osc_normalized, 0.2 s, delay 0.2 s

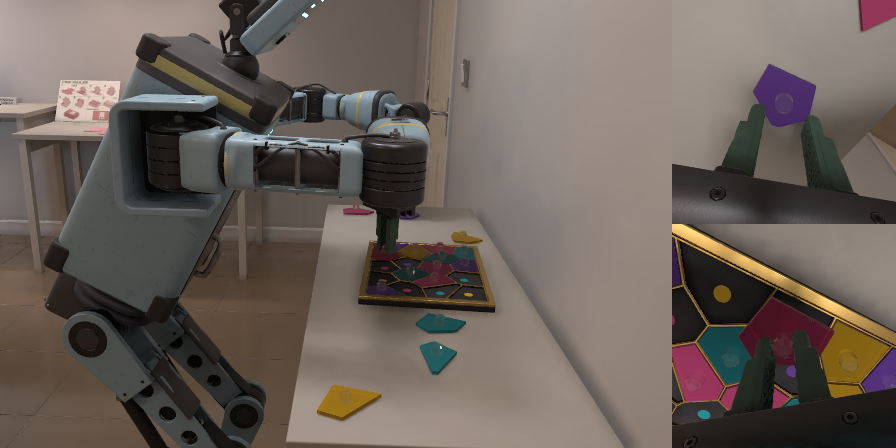R 407 -11 64, -1 0 -100, -57 82 0, 17. L 487 423 62, 0 1 -100, -32 95 1, 31. Base. Camera 334 -1221 472, -2 96 -29, 100 3 2

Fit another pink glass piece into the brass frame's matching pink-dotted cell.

[0.000, 0.000, 0.000, 0.000, 0.000, 0.000, 1.00, 0.000, 0.001, -0.004, 0.000, 0.000, 0.000, 0.43, 0.000, 0.000, 0.000]
